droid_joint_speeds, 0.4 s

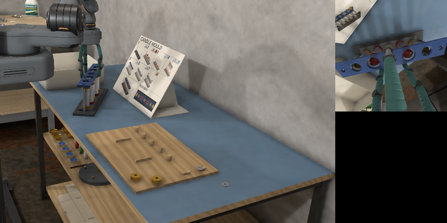R joints 27 -88 58 74 -15 55 48, 417 332 138, 0 0 -100, -3 -100 0, 76. Torso joints 868. Base. Camera -215 -1425 693, 48 80 -37, 87 -50 5

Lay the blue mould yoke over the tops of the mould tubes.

[0.00, 0.00, 0.09, -0.02, 0.03, -0.09, 0.03, 0.48, 0.000, 0.000, 0.000, 0.000]
